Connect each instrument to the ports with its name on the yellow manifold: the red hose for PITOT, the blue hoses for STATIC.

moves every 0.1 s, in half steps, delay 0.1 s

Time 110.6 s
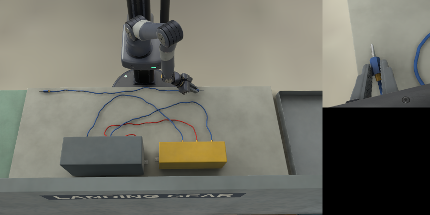C564 R558873459574567496496498400016e514751464

R462468448513526513500
R465482451514526517500
R464486454512528519500
R464490454510530520500
R464492454509530518500
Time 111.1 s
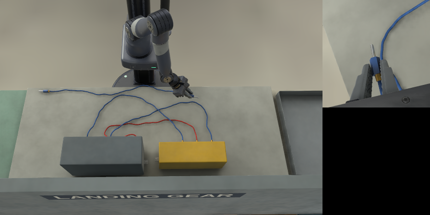C564 R549866446562577486471507404016e503740470

R465494451506530518500
R463496453504532518500
R464496454501534517500
R464496454499534516500
R464496454497534512500
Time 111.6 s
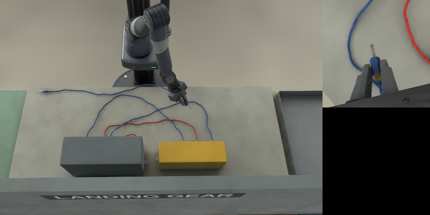C564 R539865433543586474443504418016e499736474

R466498453494534512500
R466498453493536511500
R464498454492536509500
R466498456491534507500
R468498456489532506500
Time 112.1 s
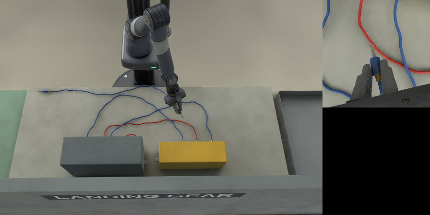C564 R530865420524588458420494441016e499736474

R471498457485532504500
R469498453480534500500
R470498452480534498500
R472500451482532496500
R472502448479532493500
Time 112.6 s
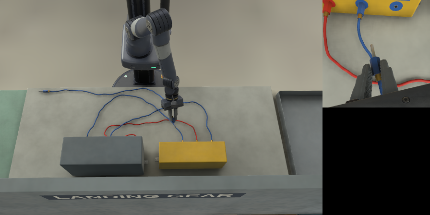C564 R522865407507581442406486470016e502739470

R470506445478532492500
R475512441480526490500
R478518436481522492500
R485520445488516494500
R492518463495508496500
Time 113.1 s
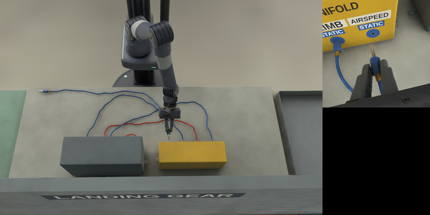C564 R515869390496569428401490496016e504748461

R496510482
R498502494
hold
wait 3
R499502498
R499506496500502500500
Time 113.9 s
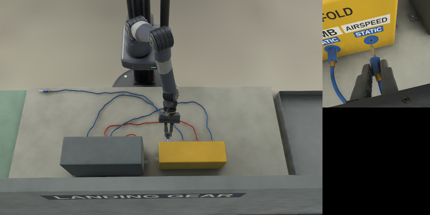C564 R515871386495568427400491498016e504752457

R498508494
R497506492
R497502492
R498500491
R500498490
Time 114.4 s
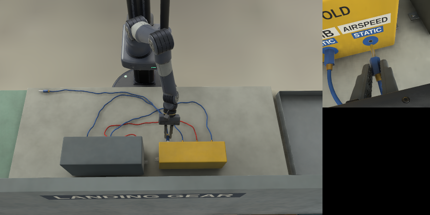C564 R515873384495568427400491499016e504754456

R499498486
R498498481
R498498478
R499498476
R499498473
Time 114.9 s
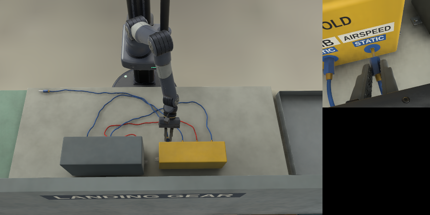C564 R515873380495568427400491499016e503756454

R499498470
R500498467497500500500
R501498462
R501498462
R500498467
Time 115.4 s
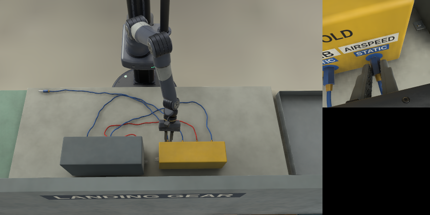C564 R515873375494569428400491499016e503757453

R499498463
R501498459
R501498456
R500498454
hold
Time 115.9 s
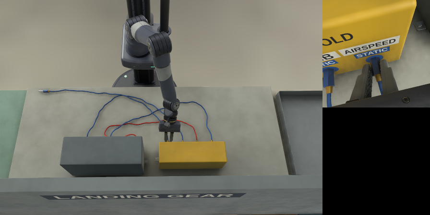C564 R515873375494570429400491499016e502758452

hold
R500498464
R501498472
R500498480
R499498488
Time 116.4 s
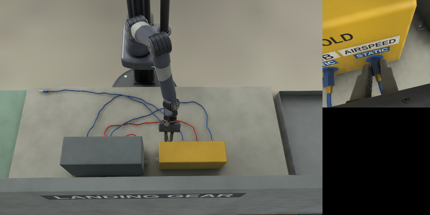C564 R515873375494571429400491499016e502757452

R499498496
R497496502
R498496504
hold
hold
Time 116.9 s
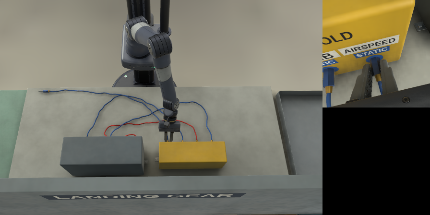C564 R515873375495569427400491499016e503757453

R498496504497502500520
hold
R499498506500500500500
hold
hold
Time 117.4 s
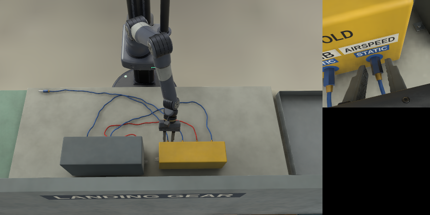C564 R515873376494568427400491500036e503757453

hold
R496490508
R496476518
R486460534
R468448550501502502500
R444450559504506502500
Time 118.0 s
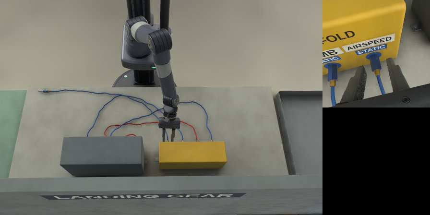C564 R514868380494568427400491499036e502752456

R424460562506510501500
R410474560506514501500
R402486556507518502500
R400494550507520502500
R396498548507524502500
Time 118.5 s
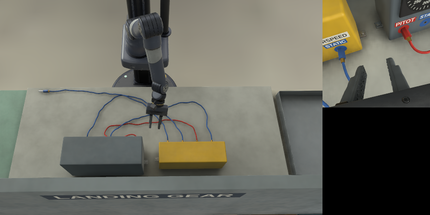C564 R494859395486571431401490509036e491739466

R396502545506526501500
R398502544506526501500
R396504545506528501500
R394504547503528500500
R397502547503530500500
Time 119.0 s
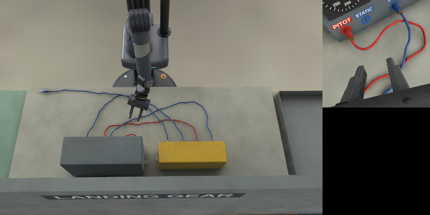C564 R466860407471575441406488531036e479735468

R396502548503532500500
R397502547501532502500
R399502546500530500500
R399502546500532500500
R397504547498534501500
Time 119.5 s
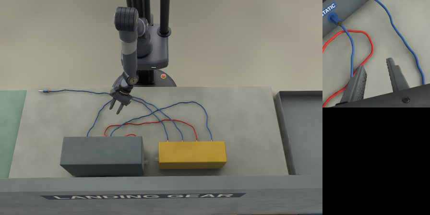C564 R437860420456576452418488556036e466734469

R397504547498534501500
R399502546498534501500
R397502547496534501500
R397502547494534502500
R397500547494534505500
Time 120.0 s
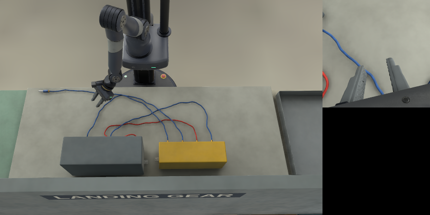C564 R412861431444575465438489577036e451736471

R399500546494534505500
R403502545494530505500
R400504547492530506500
R400504545492530506500
R399506546492530506500
